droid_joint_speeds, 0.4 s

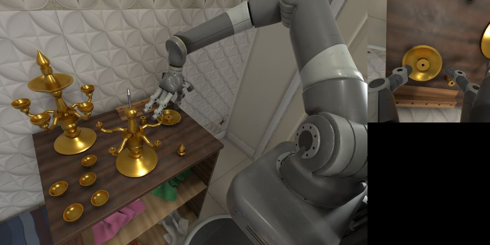R joints 42 56 58 97 -64 66 -90, 628 8 84, -2 13 -99, -22 97 13, 76, tips 0 -51 176, 30 124 157, 0 49 178, -30 123 158. Torso joints 736. Base. Camera 57 399 571, 59 -50 -63, -59 -80 8

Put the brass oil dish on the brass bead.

[-0.21, 0.03, -0.18, -0.08, -0.16, -0.01, 0.15, 0.50, 0.000, 0.000, 0.000, 0.000, 0.000, 0.000, 0.000, 0.000, 0.000, 0.000, 0.000, 0.000, 0.000, 0.000, 0.000, 0.000]
